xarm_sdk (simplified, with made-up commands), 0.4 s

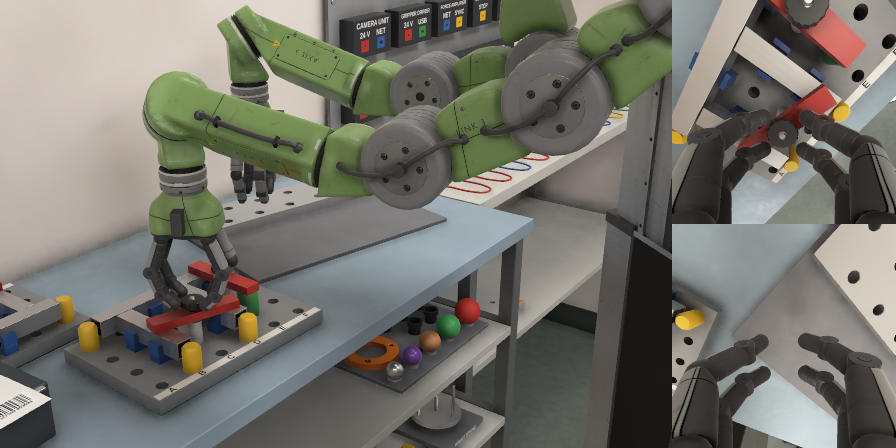R 387 -461 125, 0 0 -100, -37 -93 0, 28, tips 18 -22 147, 18 22 146, -18 22 146, -18 -22 147. L 525 -171 93, 0 0 -100, -94 35 0, 26, tips 19 21 146, 18 -21 146, -18 -21 146, -18 21 146. Base. Camera 603 868 606, -24 -90 -38, -96 26 -2
right.set_servo_cartesian([387.4, -461.0, 125.1, 180.0, 0.2, -21.6])
right.set_gripper_position(186)
right.move_thumb(18.3, -22.0, 146.7)
right.move_index(18.4, 21.7, 146.4)
right.move_middle(-18.4, 22.1, 146.5)
right.move_ring(-18.4, -22.3, 146.6)
left.set_servo_cartesian([525.4, -171.2, 92.8, -179.9, 0.2, -110.7])
left.set_gripper_position(176)
left.move_thumb(19.0, 21.4, 146.5)
left.move_index(18.4, -20.8, 146.4)
left.move_middle(-18.4, -20.6, 146.3)
left.move_ring(-18.4, 20.7, 146.2)
base.move(0.0, 0.0, 0.0)

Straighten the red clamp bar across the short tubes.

right.set_servo_cartesian([389.2, -460.8, 124.8, 180.0, 0.2, -21.6])
right.set_gripper_position(190)
right.move_thumb(18.3, -22.7, 146.6)
right.move_index(18.4, 21.6, 146.4)
right.move_middle(-18.4, 22.5, 146.1)
left.set_servo_cartesian([525.6, -169.9, 106.4, -180.1, 0.2, -110.8])
left.set_gripper_position(168)
left.move_thumb(18.6, 20.7, 146.6)
left.move_index(18.4, -20.8, 146.7)
left.move_middle(-18.4, -21.0, 146.6)
left.move_ring(-18.4, 21.0, 146.2)
